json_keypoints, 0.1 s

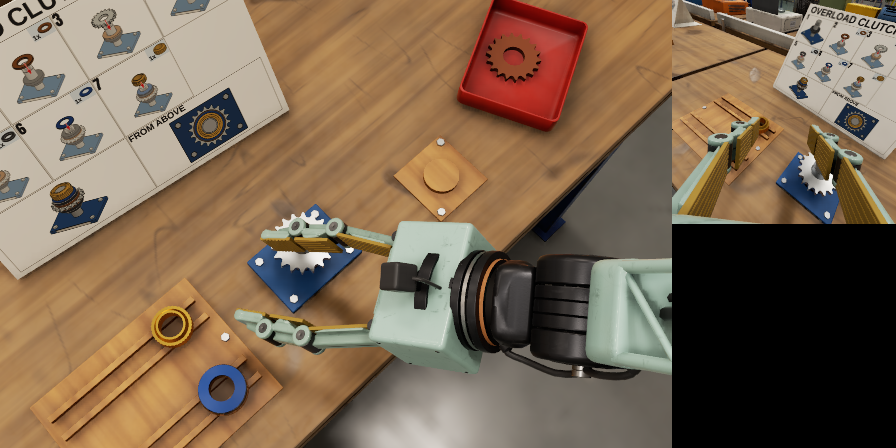R 958 126 146, 71 44 -55, 52 -85 0, 79. Camera 753 228 930, 25 -24 -94, -68 -74 1
{"arm": {"points": [872.4, 73.4, 211.7, 931.9, 167.9, 145.4, 983.7, 83.4, 145.7]}}

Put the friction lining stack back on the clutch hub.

{"arm": {"points": [858.0, 118.7, 203.9, 913.0, 215.2, 137.8, 967.4, 136.2, 137.3]}}
